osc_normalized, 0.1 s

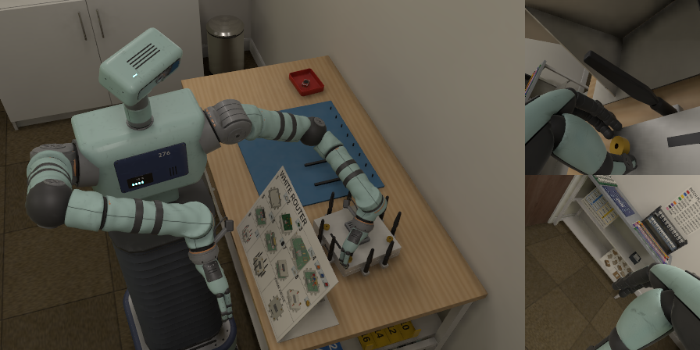R 477 41 349, 0 0 -100, 100 0 0, 81, tips 13 -10 103, 18 89 104, 3 90 105. L 354 495 64, 7 4 -100, -55 83 -1, 29, tips 12 -19 105, 18 -61 106, 4 -61 105. Base. Camera 1029 -122 1405, -61 28 -74, 40 92 2

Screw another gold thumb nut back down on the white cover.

[0.000, 0.000, 0.000, 0.000, 0.000, 0.000, -1.00, 0.000, 0.000, 0.000, 0.000, 0.000, 0.000, 0.000, 0.000, 0.000, 0.027, -0.011, 0.001, 0.000, 0.000, 0.000, 0.27, 0.000, 0.000, 0.000, 0.000, 0.000, 0.000, 0.000, 0.000, 0.000, 0.000, 0.000, 0.000]
